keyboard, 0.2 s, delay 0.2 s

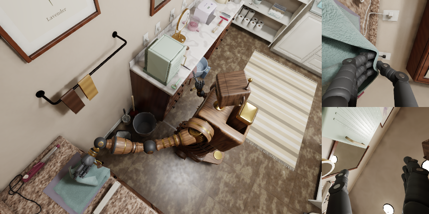R 450 1173 862, -41 -90 17, 29 -31 -91, 126, tips 0 -75 145, 23 74 147, 0 74 147, -23 74 147. L -402 1115 33, -50 18 -85, -9 -98 -15, 3, tips 0 9 144, 23 -8 146, 0 -11 147, -23 -8 146. Camera 2105, 9 90 42, 99 -10 0

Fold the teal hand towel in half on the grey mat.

L> a6 f12 s9 e1 x3
